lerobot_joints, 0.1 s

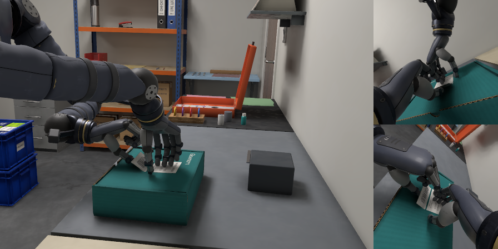R joints 74 30 -91 87 91 -47 -27, 541 -27 85, 3 -3 -100, 20 98 -3, 40, tips 15 19 124, 22 74 126, 4 74 125, -13 75 122, -27 77 110. L joints 31 20 -81 109 -51 -84 93, 501 2 97, 74 -5 -67, -67 -11 -74, 17, tips 17 -25 125, 15 -69 127, 6 -43 74, -10 -40 66, -21 -39 60. Torso joints 719. Base. Camera 708 -820 386, -12 96 -24, 99 13 3
{"right_j1.pos": 74.3, "right_j2.pos": 30.2, "right_j3.pos": -91.3, "right_j4.pos": 87.2, "right_j5.pos": 90.7, "right_j6.pos": -47.0, "right_j7.pos": -27.2, "right_grip.pos": 42, "right_thumb_x.pos": 15.2, "right_thumb_y.pos": 19.0, "right_thumb_z.pos": 124.0, "right_index_x.pos": 21.6, "right_index_y.pos": 74.2, "right_index_z.pos": 125.6, "right_middle_x.pos": 4.0, "right_middle_y.pos": 74.3, "right_middle_z.pos": 125.0, "right_ring_x.pos": -12.8, "right_ring_y.pos": 75.2, "right_ring_z.pos": 121.6, "right_little_x.pos": -27.2, "right_little_y.pos": 77.4, "right_little_z.pos": 109.5, "left_j1.pos": 30.8, "left_j2.pos": 20.4, "left_j3.pos": -81.3, "left_j4.pos": 108.6, "left_j5.pos": -50.8, "left_j6.pos": -83.8, "left_j7.pos": 93.3, "left_grip.pos": 17, "left_thumb_x.pos": 16.7, "left_thumb_y.pos": -24.6, "left_thumb_z.pos": 125.3, "left_index_x.pos": 15.3, "left_index_y.pos": -68.9, "left_index_z.pos": 126.6, "left_middle_x.pos": 6.5, "left_middle_y.pos": -43.4, "left_middle_z.pos": 73.7, "left_ring_x.pos": -9.8, "left_ring_y.pos": -40.0, "left_ring_z.pos": 65.9, "left_little_x.pos": -21.3, "left_little_y.pos": -38.9, "left_little_z.pos": 59.5, "t1.pos": 719.0, "forward.pos": 0.0, "left.pos": 0.0, "turn_left.pos": 0.0}

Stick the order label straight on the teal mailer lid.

{"right_j1.pos": 74.1, "right_j2.pos": 29.7, "right_j3.pos": -91.9, "right_j4.pos": 86.6, "right_j5.pos": 90.4, "right_j6.pos": -47.5, "right_j7.pos": -27.2, "right_grip.pos": 43, "right_thumb_x.pos": 15.3, "right_thumb_y.pos": 18.8, "right_thumb_z.pos": 124.0, "right_index_x.pos": 21.8, "right_index_y.pos": 76.0, "right_index_z.pos": 125.6, "right_middle_x.pos": 4.0, "right_middle_y.pos": 74.1, "right_middle_z.pos": 125.1, "right_ring_x.pos": -12.8, "right_ring_y.pos": 75.9, "right_ring_z.pos": 121.6, "right_little_x.pos": -27.3, "right_little_y.pos": 77.5, "right_little_z.pos": 109.5, "left_j1.pos": 31.0, "left_j2.pos": 20.3, "left_j3.pos": -81.1, "left_j4.pos": 108.0, "left_j5.pos": -50.4, "left_j6.pos": -83.4, "left_j7.pos": 93.5, "left_grip.pos": 22, "left_thumb_x.pos": 16.5, "left_thumb_y.pos": -19.3, "left_thumb_z.pos": 125.9, "left_index_x.pos": 15.0, "left_index_y.pos": -68.1, "left_index_z.pos": 126.7, "left_middle_x.pos": 6.5, "left_middle_y.pos": -43.5, "left_middle_z.pos": 73.9, "left_ring_x.pos": -9.9, "left_ring_y.pos": -40.8, "left_ring_z.pos": 65.2, "left_little_x.pos": -21.0, "left_little_y.pos": -38.9, "left_little_z.pos": 59.6, "t1.pos": 718.5, "forward.pos": -0.1, "left.pos": 0.0, "turn_left.pos": 0.0}
